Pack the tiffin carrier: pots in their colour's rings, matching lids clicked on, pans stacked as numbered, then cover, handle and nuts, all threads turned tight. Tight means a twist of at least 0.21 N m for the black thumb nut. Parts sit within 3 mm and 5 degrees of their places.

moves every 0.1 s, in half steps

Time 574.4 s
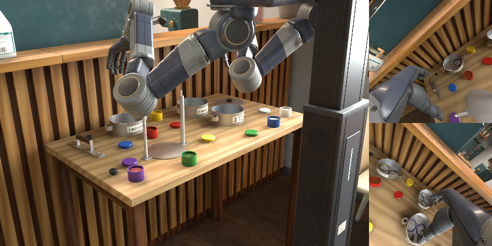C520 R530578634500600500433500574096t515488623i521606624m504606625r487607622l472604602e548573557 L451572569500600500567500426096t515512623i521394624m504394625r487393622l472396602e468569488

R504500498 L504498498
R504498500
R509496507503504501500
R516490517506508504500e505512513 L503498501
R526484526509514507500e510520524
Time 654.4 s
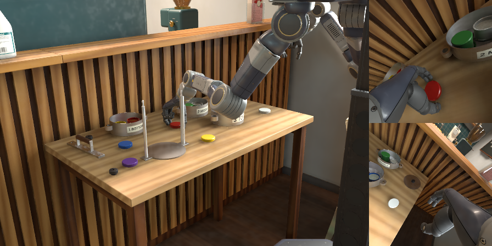C520 R619582685500600500432500573053t515513624i524581625m506581625r490540566l478539559e683588644 L488642634500600499577499436066t515494624i524413625m506413625r490459566l479461560e533591542

Lt500487500i500512500m500512500
Lt500487500i500512500m500512500
Lt500499500i500503500m500504500
Lt500496500m500499500r500500499l500500499
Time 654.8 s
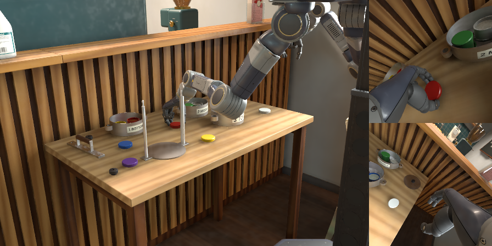C520 R619582685500600500432500573053t515513624i524581625m506581625r490540566l478539559e683588644 L488642634500600499577499436050t515487624i524421625m506421626r490459566l479461560e533591542

Lt501489499i499502500m500501499r500500497l501500497
L502496499t501485498i499505499m500504498
L499482498t501488498i499507499m500505498r500500497l501500497
L496462495t501487498i500510499m500508499r500500497l501500497
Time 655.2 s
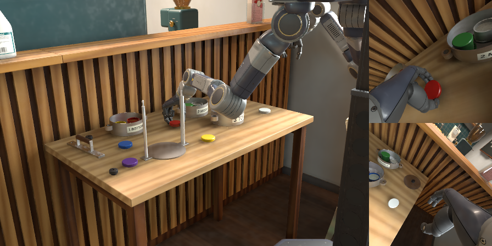C520 R619582685500600500432500573053t515513624i524581625m506581625r490540566l478539559e683588644 L487639634500600499577499436048t515484624i523420625m506420625r490460563l479461557e533591542

L478438479502496499500e479486487
L456420462502494499500r500500497l500500498e472480479
L440416449500492500500t500486498r500500497l500500498e470476480
L437422446500490500500e471476482
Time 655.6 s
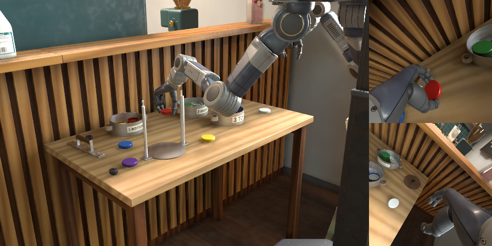C520 R619582685500600500432500573053t515513624i524581625m506581625r490540566l478539559e683588644 L477623626500600500580500440048t515484624i524422625m507421625r491460559l479461554e528588538

L450442456500492500500i499508499r499499497l500499498
L469464472500494500500
L486482486
L496494495498500501500t502486498r500499499l500499499
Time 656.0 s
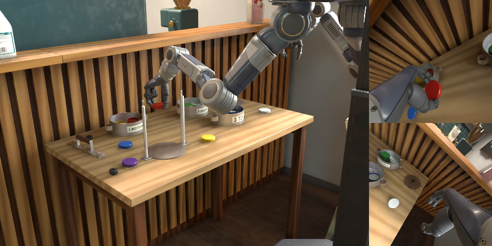C520 R619582685500600500432500573053t515513624i524581625m506581625r490540566l478539559e683588644 L471616621500600500582500443048t515484624i524422625m507421625r490459557l479460552e525585536

hold
hold
Lr500498499l500499499 B501501499
B506507490
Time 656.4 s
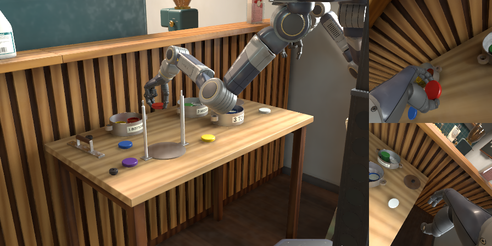C520 R619582685500600500432500573053t515513624i524581625m506581625r490540566l478539559e683588644 L471616621500600500582500442048t515484624i524422625m507421625r490458556l478459551e524585536

B516518475
B526528461
B531533456
B528530461
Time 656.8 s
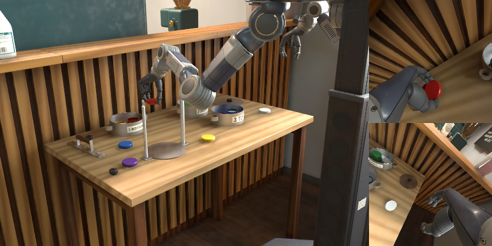C520 R616582685500600500441500581053t515513624i524581625m506581625r490540566l478539559e677588639 L462617639500600500574500433048t515484624i524422625m507421625r490457556l478458551e508585547

B519521473
B507508488
L517486495
hold
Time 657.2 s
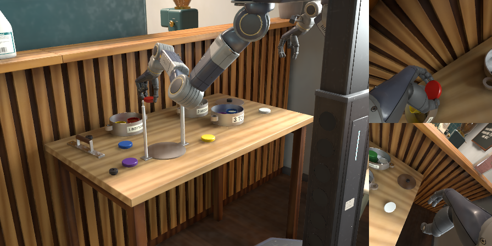C520 R617582685500600500444500583053t515513624i524581625m506581625r490540566l478539559e674589635 L462616645500600500572500430048t515484624i524422625m507421625r490457556l478458551e500585553

hold
hold
hold
hold
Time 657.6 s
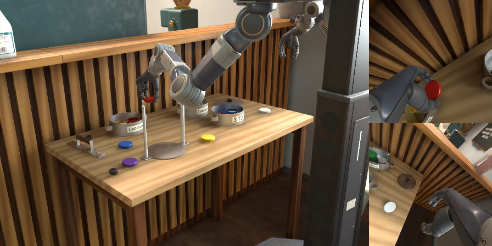C520 R616582686500600500444500583053t515513624i524581625m506581625r490540566l478539559e674588636 L461616645500600499572499431048t515484624i524422625m507421625r490457556l478458551e501585553

hold
hold
hold
L485506489500498500500
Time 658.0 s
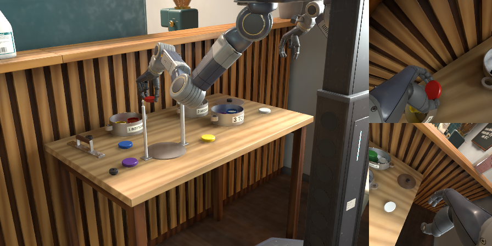C520 R617582685500600500444500583053t515513624i524581625m506581625r490540566l478539559e674588636 L461616645500600500572500431048t515484624i524422625m507421625r490457556l478458551e501585553

L463516478500496500500
L439528462500492500500
L425536453502490499500
L435530457503492501500
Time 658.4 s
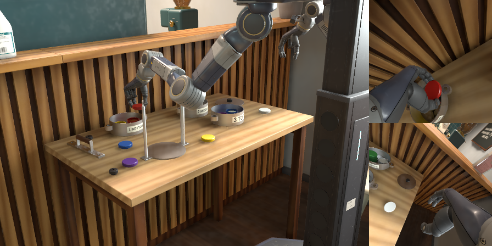C520 R617582685500600500444500583053t515513624i524581625m506581625r490540566l478539559e674588636 L449622638500600500576499434048t515484624i524422625m507421625r490457556l478458551e501585550

L457518470501494502500
L479508485
hold
hold
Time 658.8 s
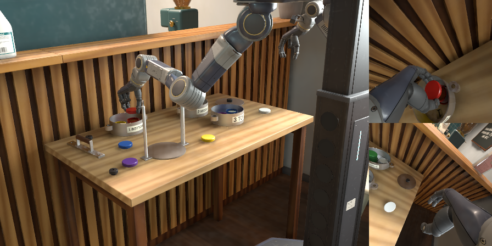C520 R617582685500600500444500583053t515513624i524581625m506581625r490540566l478539559e674588636 L443625634500600500577500436048t515484624i524422625m507421625r490457556l478458551e501585549

hold
hold
hold
L503516497e499500498
L503530497
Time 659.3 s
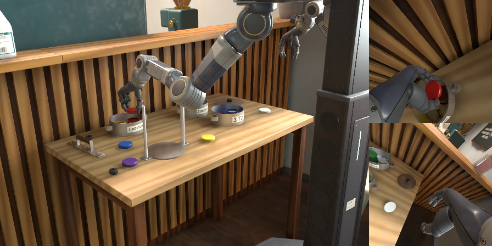C520 R617582685500600500444500583053t515513624i524581625m506581625r490540566l478539559e674588636 L443625634500600500577500436048t515484624i524422625m507421625r490457556l478458551e501585548

L503532497
L501526497
L502520499
L502516499
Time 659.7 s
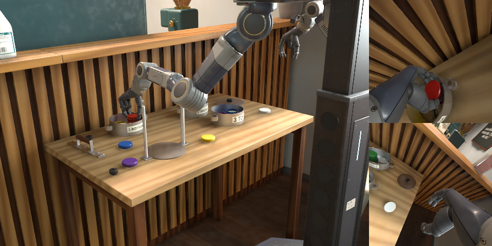C520 R617582685500600500444500583053t515513624i524581625m506581625r490540566l478539559e674588636 L443632633500600500577500436048t515484624i524422625m507421625r490457556l478458551e502587548

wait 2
Lt501489499i499506499m500505499
Lt500496500i500502500m500502500
Lt500501500i500499500m500499500
Lt500502500i500498500m500498500
Li500498500m500498500
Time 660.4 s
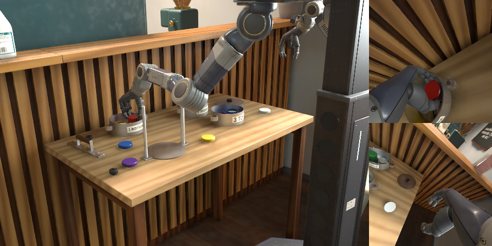C520 R617582685500600500444500583053t515513624i524581625m506581625r490540566l478539559e674588636 L443633634500600500577500436051t515486624i524420625m507420625r490457556l478458551e503587548

hold
hold
L501490497t500501500r500501502l500501501
L501480497r500504504l501503503
